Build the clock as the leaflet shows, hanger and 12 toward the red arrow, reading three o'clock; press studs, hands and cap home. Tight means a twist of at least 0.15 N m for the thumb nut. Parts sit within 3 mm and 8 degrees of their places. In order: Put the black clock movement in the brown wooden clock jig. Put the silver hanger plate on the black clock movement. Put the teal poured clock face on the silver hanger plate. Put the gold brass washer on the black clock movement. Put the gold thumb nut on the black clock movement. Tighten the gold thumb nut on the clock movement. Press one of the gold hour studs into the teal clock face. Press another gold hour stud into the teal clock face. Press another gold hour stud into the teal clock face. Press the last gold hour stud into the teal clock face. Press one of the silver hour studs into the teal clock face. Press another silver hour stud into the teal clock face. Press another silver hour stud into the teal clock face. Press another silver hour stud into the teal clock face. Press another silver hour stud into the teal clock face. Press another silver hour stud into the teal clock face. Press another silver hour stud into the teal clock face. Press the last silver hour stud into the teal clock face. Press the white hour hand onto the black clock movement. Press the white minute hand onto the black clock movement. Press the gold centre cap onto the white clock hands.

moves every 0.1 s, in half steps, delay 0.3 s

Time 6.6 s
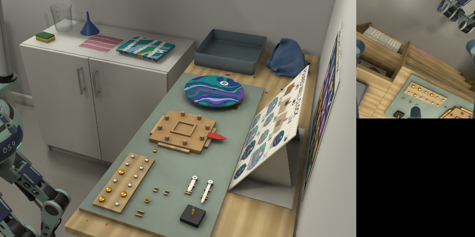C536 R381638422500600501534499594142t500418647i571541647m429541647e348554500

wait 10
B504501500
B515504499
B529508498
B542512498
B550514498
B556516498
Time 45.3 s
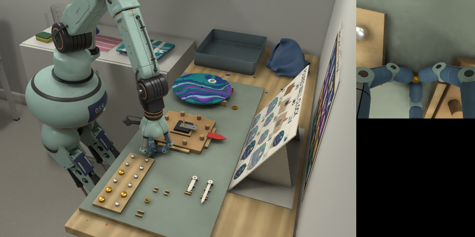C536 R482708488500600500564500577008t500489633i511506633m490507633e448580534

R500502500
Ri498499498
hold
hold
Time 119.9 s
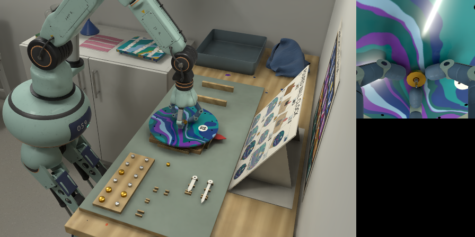C536 R506697516500600500583499445030t500477632i520511633m480512633e446574533

R500500500499394501500
R500500500500394500500
R500500500499394499500
R500500500497394500500
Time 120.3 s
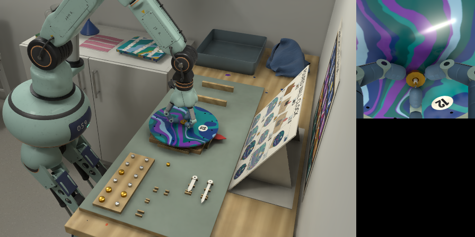C536 R506697516500600500598500522030t500477632i520511633m480512633e447574533

R500500500497392500500
R500500500500396500500
R500500500500396500500
R500500500497394500500
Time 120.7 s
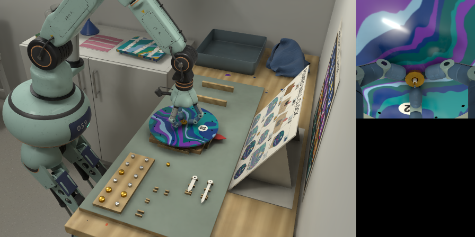C536 R506697516501600500552500586030t500477632i520511633m480512633e446574533

R500500500497392500500
R500500500499392501500
R500500500500394500500
R500500500500394500500
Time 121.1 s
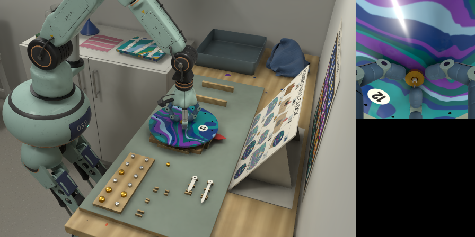C536 R506697516500600500475500597030t500477632i520511633m480512633e446574533

R500500500499420499500
R500500500499462499500
hold
hold
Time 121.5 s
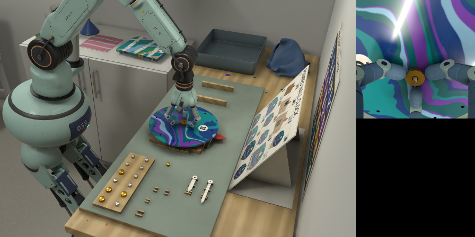C536 R506697516500600500420500560030t500477632i520511633m480512633e447574533

Rt500506500i496498500m504497500
hold
Ri496498500m504497500
Rt500498500i496498500m504497500
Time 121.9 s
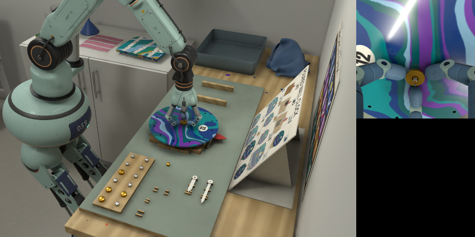C536 R506697516501600500414501552028t500478632i519511633m481511633e446574533

Rt500498500i500500499m504498500
Rt500500499i499499499m501500499
Rt500503499i496498498m503499498
Rt500504498i495497497m504498496
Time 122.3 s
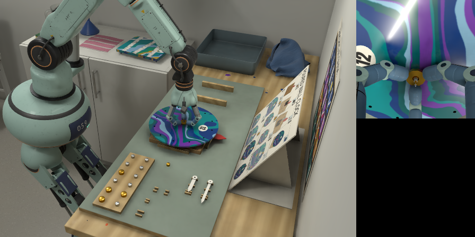C536 R506697516501600500415501552021t500480633i516509633m485508633e446574533

R500500500501524501500m504498497
R500500500501568501500
R500502500500598500500
R500502500500606500500m503498498
R500502500503608500500i495499497
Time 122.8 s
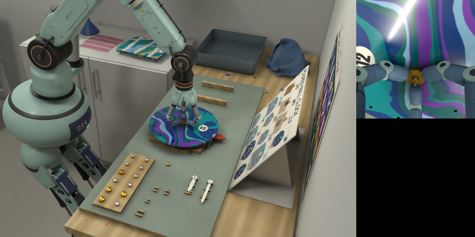C536 R506697516500600500423500564020t500481632i516508632m486508632e446574533

R500502500503608500500
R499502501501610501500
R499500501500610500500
R499500501500608500500i495499498
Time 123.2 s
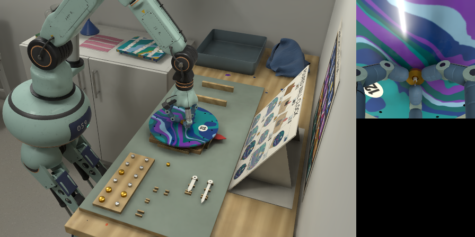C536 R507697516501600500492500600020t500481632i516508632m486508632e446574533

R499502501503610500500
R500502500503610500500t500503499i494498497m506497497
R500502500501610501500
R499502501500610500500t500504498i493497496m507495496
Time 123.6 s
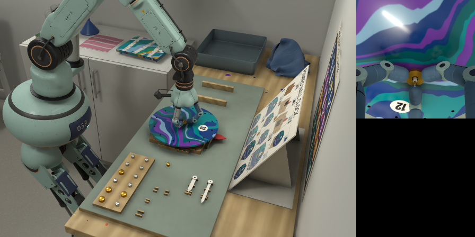C536 R506697516500600500560500580020t500481632i515509632m485508632e446574533

R499502501501608499500
R499502501501608499500
R499500501503608500500m507496496
R499500501503608500500
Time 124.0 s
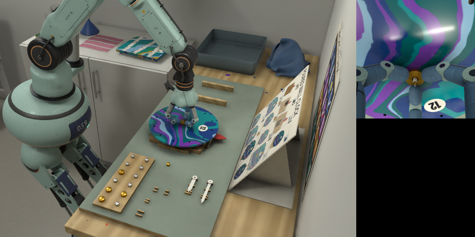C536 R506697516500600500600500500019t500481632i515509632m485509632e446574533

R499502501501608501500
R499502501500608500500
R499500501500610500500
R499500501501610499500
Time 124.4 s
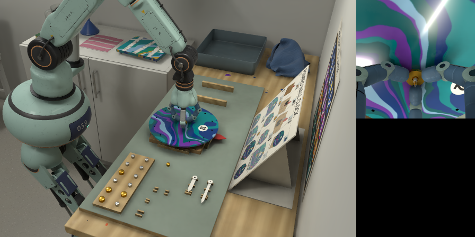C536 R506697515500600500568500427019t500482632i515509632m485509632e447574533

R499502501501610499500i492497495m507495496
R499500501503610500500
R499500501503608500500
R499500501500610500500
